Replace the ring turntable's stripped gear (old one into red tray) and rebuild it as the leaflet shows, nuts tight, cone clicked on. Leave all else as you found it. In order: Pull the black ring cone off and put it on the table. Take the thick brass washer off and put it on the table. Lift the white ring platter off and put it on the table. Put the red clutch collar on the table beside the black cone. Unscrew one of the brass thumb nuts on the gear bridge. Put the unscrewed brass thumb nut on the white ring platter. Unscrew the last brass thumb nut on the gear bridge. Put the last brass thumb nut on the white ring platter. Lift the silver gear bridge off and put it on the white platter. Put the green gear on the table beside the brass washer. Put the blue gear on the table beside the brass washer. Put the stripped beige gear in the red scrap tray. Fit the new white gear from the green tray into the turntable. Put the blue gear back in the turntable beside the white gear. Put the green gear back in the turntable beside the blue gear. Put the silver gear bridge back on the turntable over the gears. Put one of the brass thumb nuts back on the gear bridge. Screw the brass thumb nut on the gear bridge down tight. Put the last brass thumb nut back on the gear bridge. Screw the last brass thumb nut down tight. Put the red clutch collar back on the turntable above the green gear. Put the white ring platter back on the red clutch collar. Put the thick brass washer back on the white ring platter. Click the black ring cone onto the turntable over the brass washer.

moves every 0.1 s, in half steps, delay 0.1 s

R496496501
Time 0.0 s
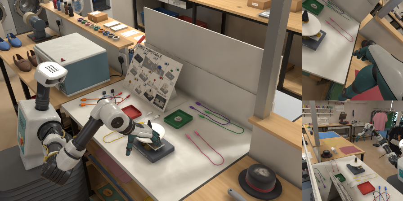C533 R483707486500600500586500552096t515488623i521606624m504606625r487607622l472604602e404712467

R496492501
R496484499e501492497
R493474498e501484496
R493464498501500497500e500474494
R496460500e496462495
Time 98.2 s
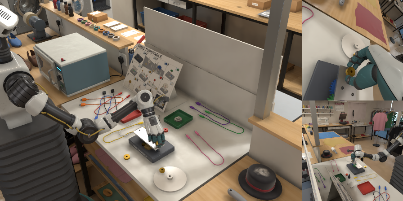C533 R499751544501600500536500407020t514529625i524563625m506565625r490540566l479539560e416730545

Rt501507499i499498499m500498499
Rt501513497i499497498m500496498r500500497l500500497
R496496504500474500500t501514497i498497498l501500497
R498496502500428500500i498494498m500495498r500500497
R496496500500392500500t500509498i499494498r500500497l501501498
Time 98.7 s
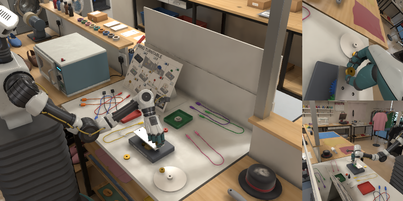C533 R498751545500600500540500408017t515531624i524562625m506565625r490540564l479539558e416730545

R496496500500380500500l500500498
R498496500500380500500t499510497r500500497l500500498
R498496500500384500500t499512497i499493498m500494498r500500497l500500498
R498494502502386500500t499514496l500501498
R498494502502388500500r500501497l500501498
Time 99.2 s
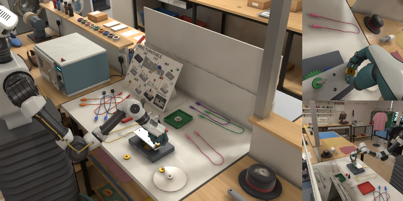C533 R498751544500600499600500496017t516530624i524561625m507564625r490540559l479540554e407736513

R498496502502390500500l500501498
R498496502502394500500l500501498
R500494500504398502500
R500494500504400502500r499501499
R500494500502398500500
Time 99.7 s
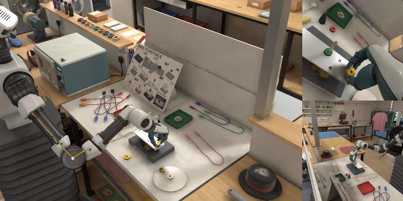C533 R498751544500600499568501573017t515530624i524560625m507564625r490541557l478541551e413724496

R500496500502396500500
R502496500502396502500
R502494502502404502500t500510498i499496499m499496499r500501500
R500494504502430502500t499503500i499498500m500499500r500501500
R498494504500462500500t499499500i500501500m500501500r500499500
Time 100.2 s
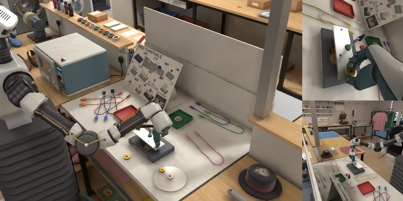C533 R498751544500600500478500598018t517530625i525561625m506563625r490542556l478542551e430714513

R498496502500494500500t498497500i500503500m501504500r500499500
R498496502500522502500t498496499i500504499m500506500
R498496500498558502500m500504500
R496496500498588500500i500502500
R494496500500600500500i500503500r500499502l500499501
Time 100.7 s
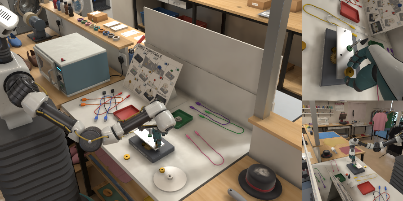C533 R499751544500600499488501599027t515525624i524565625m507569625r490541556l478542551e428716509

R494496502502602500500r500498503l501497503
R496496504502602498500i499502500r500499506l501498505
R498496504500602498500
R500496504500602498500r500499503
R500498502500606500500i500501500r500500502l500500502
